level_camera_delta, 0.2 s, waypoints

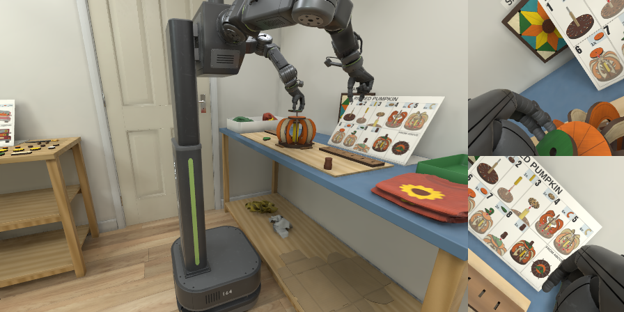R 457 27 842, 0 100 0, 94 0 35, 22, tips 12 15 104, 12 63 105, 5 37 62, -8 33 55, -18 33 50. L 337 89 1174, 0 100 5, -75 3 -66, 39, tips 13 -9 105, 21 -61 105, 5 -61 105, -8 -36 47, -18 -35 43. Base. Camera 1088, 0 28 96, 100 1 0

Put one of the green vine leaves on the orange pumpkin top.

R500500500500500500499t501500500i500500500m500500500r500500500l500500500 L499513501500500500485t501484498i498508498m501508498r500502501l500500500 B500500500
